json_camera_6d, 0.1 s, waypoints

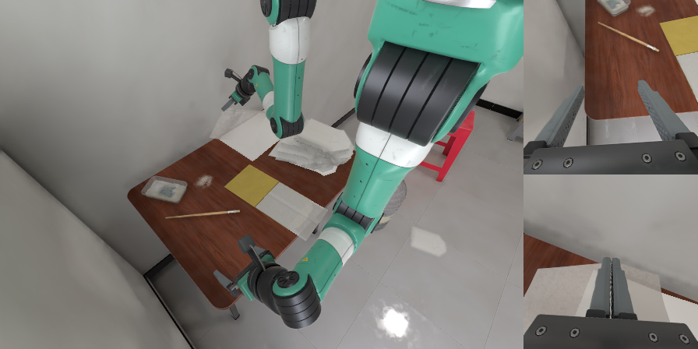R -156 -284 1035, -60 24 76, 46 -68 57, 2. L -67 207 580, -49 8 87, 71 -54 45, 80. Base. Camera 1456, -2 -66 -75
{"right": {"position": [-0.156, -0.284, 1.035], "rotation": [-0.659, -0.693, -0.293, 0.458, -0.679, 0.575], "gripper": 0.002}, "left": {"position": [-0.067, 0.207, 0.580], "rotation": [-0.501, -0.840, -0.206, 0.713, -0.536, 0.452], "gripper": 0.080}, "base": [0.000, 0.000, 0.000]}

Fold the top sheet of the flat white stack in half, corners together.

{"right": {"position": [-0.183, -0.253, 1.007], "rotation": [-0.707, -0.616, -0.348, 0.318, -0.716, 0.621], "gripper": 0.002}, "left": {"position": [-0.067, 0.207, 0.579], "rotation": [-0.505, -0.837, -0.211, 0.707, -0.542, 0.454], "gripper": 0.080}, "base": [0.000, 0.000, 0.000]}
